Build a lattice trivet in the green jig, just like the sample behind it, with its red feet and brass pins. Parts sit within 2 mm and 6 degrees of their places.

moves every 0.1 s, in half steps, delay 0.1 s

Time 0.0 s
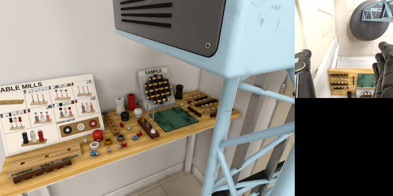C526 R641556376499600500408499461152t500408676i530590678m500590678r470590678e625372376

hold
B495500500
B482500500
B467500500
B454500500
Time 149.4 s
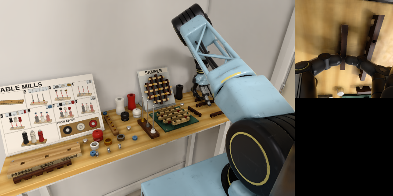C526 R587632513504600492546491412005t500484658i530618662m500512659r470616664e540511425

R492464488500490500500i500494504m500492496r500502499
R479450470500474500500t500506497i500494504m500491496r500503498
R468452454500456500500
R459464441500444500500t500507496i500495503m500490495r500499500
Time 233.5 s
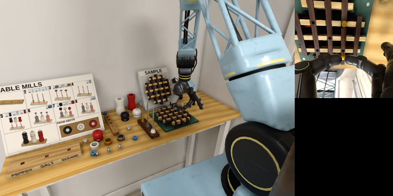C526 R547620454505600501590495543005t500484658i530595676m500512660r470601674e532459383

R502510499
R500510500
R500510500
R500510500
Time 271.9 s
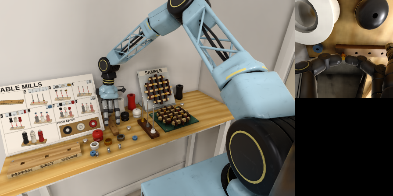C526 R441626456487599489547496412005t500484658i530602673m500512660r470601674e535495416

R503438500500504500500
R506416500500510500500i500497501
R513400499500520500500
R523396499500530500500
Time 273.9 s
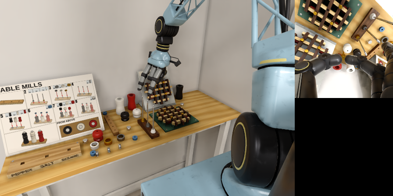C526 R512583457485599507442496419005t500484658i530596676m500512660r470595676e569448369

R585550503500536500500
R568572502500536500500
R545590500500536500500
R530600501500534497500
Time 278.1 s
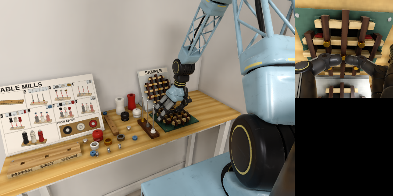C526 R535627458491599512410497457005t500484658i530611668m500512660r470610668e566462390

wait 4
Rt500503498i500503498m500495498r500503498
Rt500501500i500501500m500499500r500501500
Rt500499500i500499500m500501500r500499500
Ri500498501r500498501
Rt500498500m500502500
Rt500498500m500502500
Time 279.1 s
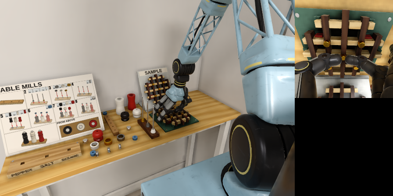C526 R535627458491599512410497457007t500483658i530611668m500513660r470610668e566462390

Rt500495500m500505500
Ri500507495m500506500r500507495
Ri500510492r500510493
Ri500511492r500511492
Ri500508493r500508494
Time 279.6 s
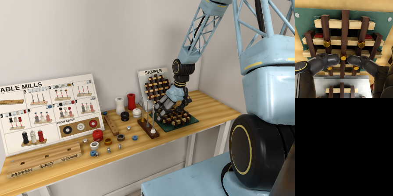C526 R535627458490599512410497457017t500478658i530617663m500519660r470617663e566462390

Ri500505496r500506495
hold
Ri500503497
Ri500504497
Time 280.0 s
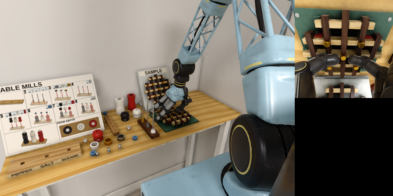C526 R535627458490599512410497456019t500478658i530622660m500520660r470624658e566462390

hold
hold
R499484498t500498500i500501499m500503500
R500466497t500494500m500506500
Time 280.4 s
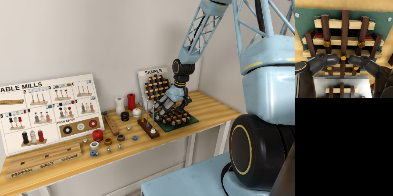C526 R535626458491599512410497457019t500478658i530624657m500520660r470624657e566461389

R502438499t500491500m500509500
R503416497t500488502m500511500
R505400490t500490500m500510500
R511398480
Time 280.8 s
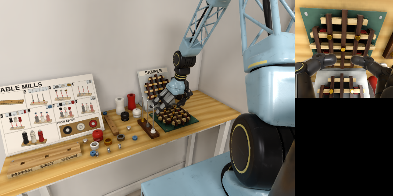C526 R535612457491599513410497456038t500469659i530624657m500529660r470624657e568453377

R521424457t500496499
R529456442
R528486447r500501500
R519504464
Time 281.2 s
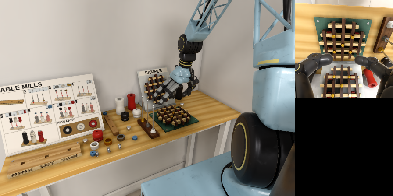C526 R539599449491599513410497456047t500464658i530624657m500534660r470624657e569446365

R510510484
R503504495
hold
hold
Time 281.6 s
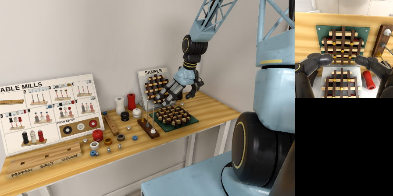C526 R541599444490599512410497457048t500463658i530624657m500534660r470625657e570445362

hold
hold
hold
hold
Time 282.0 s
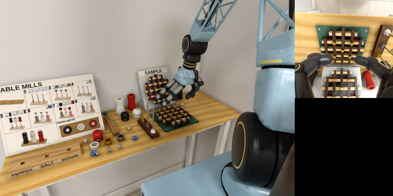C526 R541599444490599512410497457048t500463658i530624657m500534660r470625657e570445362

hold
hold
hold
hold
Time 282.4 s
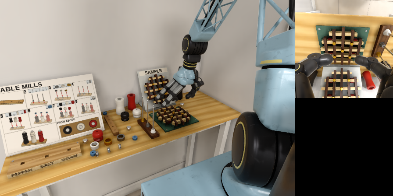C526 R541599444490599512410497456048t500463658i530624657m500534660r470625657e570445362

done
